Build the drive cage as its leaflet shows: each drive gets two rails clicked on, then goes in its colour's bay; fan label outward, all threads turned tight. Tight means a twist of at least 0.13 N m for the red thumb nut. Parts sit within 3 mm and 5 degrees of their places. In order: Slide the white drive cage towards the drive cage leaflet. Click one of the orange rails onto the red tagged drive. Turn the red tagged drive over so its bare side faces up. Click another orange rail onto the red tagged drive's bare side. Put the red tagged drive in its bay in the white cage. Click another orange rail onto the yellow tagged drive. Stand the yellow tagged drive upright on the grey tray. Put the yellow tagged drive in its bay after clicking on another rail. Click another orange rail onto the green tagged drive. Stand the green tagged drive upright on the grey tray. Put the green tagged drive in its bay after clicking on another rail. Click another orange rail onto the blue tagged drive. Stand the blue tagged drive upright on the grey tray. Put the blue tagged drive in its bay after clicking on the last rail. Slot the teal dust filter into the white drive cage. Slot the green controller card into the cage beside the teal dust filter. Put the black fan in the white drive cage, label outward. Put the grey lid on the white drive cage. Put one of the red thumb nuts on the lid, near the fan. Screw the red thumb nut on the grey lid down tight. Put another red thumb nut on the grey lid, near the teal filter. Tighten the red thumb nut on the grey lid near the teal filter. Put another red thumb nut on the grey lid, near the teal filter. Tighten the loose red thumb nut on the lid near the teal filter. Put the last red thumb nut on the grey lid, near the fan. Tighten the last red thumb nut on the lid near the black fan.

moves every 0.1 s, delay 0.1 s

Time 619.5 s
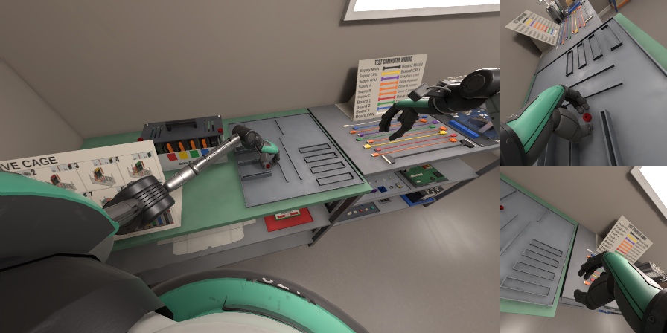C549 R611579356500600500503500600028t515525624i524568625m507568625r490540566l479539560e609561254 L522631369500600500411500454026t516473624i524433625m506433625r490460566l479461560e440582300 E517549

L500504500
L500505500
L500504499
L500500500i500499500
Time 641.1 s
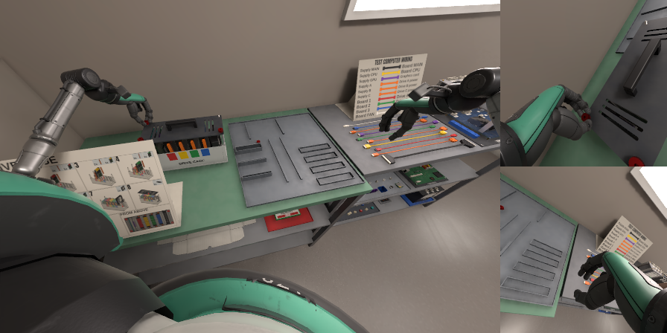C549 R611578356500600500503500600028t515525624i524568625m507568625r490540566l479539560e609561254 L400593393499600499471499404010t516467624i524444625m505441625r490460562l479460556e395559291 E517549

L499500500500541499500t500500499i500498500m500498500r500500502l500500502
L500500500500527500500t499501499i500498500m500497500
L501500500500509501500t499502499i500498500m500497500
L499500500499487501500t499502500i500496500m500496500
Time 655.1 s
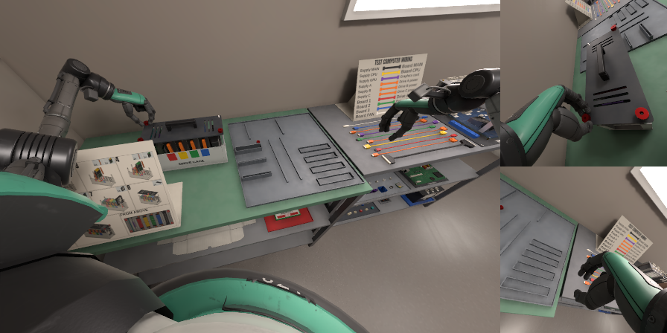C549 R611579356500600500503500600028t515525624i524568625m507568625r490540566l479539560e609561254 L401593394501600500417500444015t516471624i524443625m506440626r491460561l479460555e404551305 E517549

L500497499501463500500t499506500l500500502
L501497499501456500500t500503500m500495499
L502498500501450500500t500499500r500500502l500500502e486515471
L502499501501447499500t500497500l500500502
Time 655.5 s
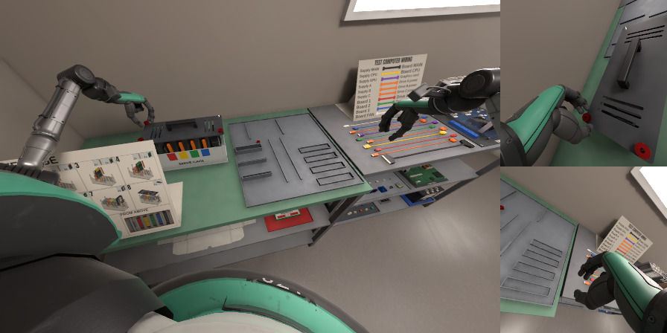C549 R611579356500600500503500600028t515525624i524568625m507568625r490540566l479539560e609561254 L400592393499600499453499412027t515476624i524435625m506433626r491460563l479460556e396559292 E517549

L501500501501446499500r499500502
L500500501500445500500m500501500r499500502l500500502
L500500501500444500500
L499500501501443500500t500496500i500504500m500505500r500500501
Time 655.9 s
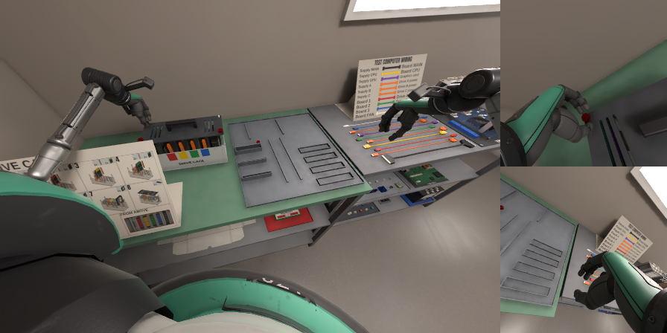C549 R611579356500600500503500600028t515525624i524568625m507568625r490540566l479539560e609561254 L400592394501600499542499409025t515473624i524434625m506433625r490460565l479460559e396563288 E517549

L499500501500442500500m500505500
L499501500499442500500i500504500m500505500
L500501500499442501500t500497500i500505500m500505500
L501501500499455501500t500497500m500505500
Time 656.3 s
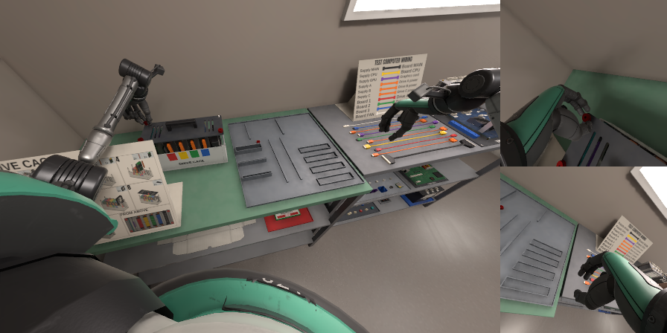C549 R611579356500600500503500600028t515525624i524568625m507568625r490540566l479539560e609561254 L400593394501600501596499472017t515470624i524438625m506439625r490460566l479460559e410565301 E517549

L502500500499479501500t500501500i500505500m500505500
L501500499499508501500i500505500m500501499
L501500499499535500500i500505500
L501499499499551500500i499505500
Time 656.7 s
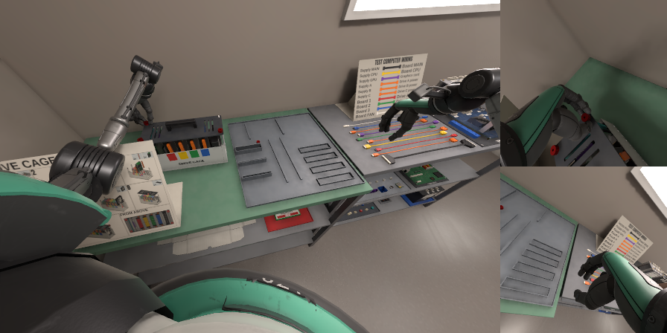C549 R611579356500600500503500600028t515525624i524568625m507568626r490540566l479539560e609561254 L400593394500600500599500487014t515470624i524444626m507440626r490460566l479460559e418562308 E517549

L502499499499556500500t501495499i499502499m500504499e456505461
L502499499499557500500t501490498i498504498m500506498r500499498l500500498
L503499499499558499500t501487497i498506497m499508498r500500497l501500497
L503498499500557499500i498508497m499507497
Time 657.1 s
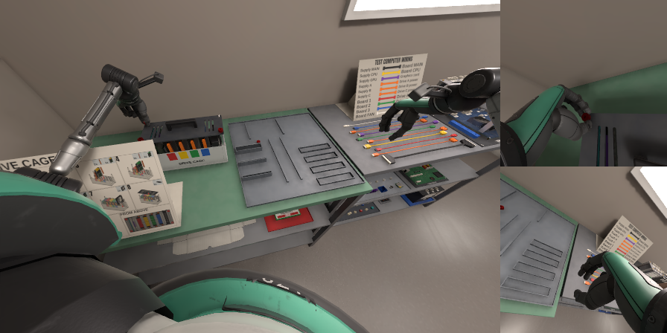C549 R611579356500600500503500600028t515525624i524568625m507568625r490540566l479539560e609561254 L400593394499600499565500424011t515468624i524443626m507442625r490460566l478460559e401565293 E517549

L502498499500555499500t501490497r500500497l501499498
L501498500500554499500m500508496r500500497l500500498
L501499500500554498500i499506497l500500498
L500499500500552498500m500507497r500500497l500500498
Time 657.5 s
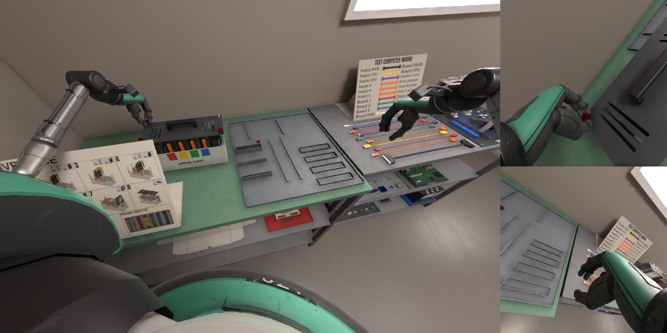C549 R611578356500600500503500600028t515525624i524568625m507568625r490540566l479539560e609561254 L400593393499600499477499403009t515468624i524445625m506442625r490460561l479460555e394560288 E517549

L500499500500546499500
L500499500500542500500t500489497i499505499r500499497l500499498
L500499499500532500500
L501499499500516500500
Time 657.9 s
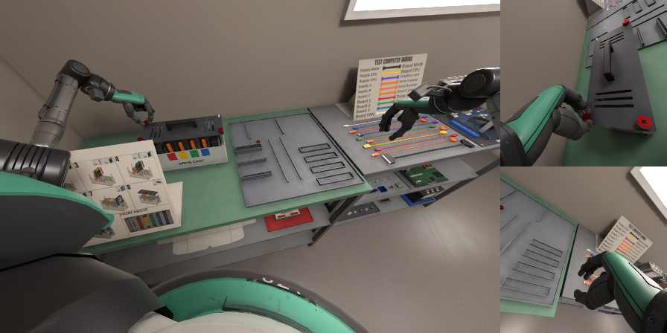C549 R611579356500600500503500600028t515525624i524568625m507568625r490540566l479539560e609561254 L401593394500600500421500439009t516468624i524445625m506444625r490459558l478459553e401554301 E517549

Lt498489496m500505498r500499498l500499498
Lt498490497i498504498m500504498
Lt497491497i499503498
L500499500500499500500t499495499i499501499m500502499
